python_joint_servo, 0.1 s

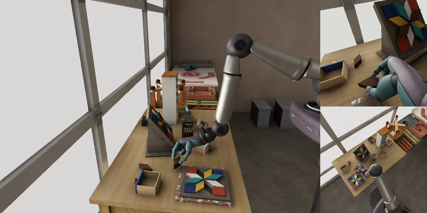R joints 18 68 9 103 -8 -44 49, 626 -30 49, 48 50 -72, 72 -69 0, 15, tips 15 24 124, 15 66 125, 7 44 69, -9 40 61, -21 40 55. Torso joints 806. Base. Camera 636 830 628, 6 -93 -35, -100 -5 -4
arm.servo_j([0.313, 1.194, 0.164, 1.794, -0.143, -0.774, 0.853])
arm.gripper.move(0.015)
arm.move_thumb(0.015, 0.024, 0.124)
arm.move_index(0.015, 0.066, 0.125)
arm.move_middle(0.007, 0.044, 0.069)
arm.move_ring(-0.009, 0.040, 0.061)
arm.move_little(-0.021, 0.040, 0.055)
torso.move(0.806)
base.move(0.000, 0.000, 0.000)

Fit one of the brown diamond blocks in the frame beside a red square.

arm.servo_j([0.382, 1.149, 0.215, 1.895, -0.369, -0.814, 0.897])
arm.gripper.move(0.001)
arm.move_thumb(0.015, 0.036, 0.122)
arm.move_index(0.016, 0.055, 0.122)
arm.move_middle(0.007, 0.044, 0.067)
arm.move_ring(-0.009, 0.040, 0.058)
arm.move_little(-0.021, 0.040, 0.053)
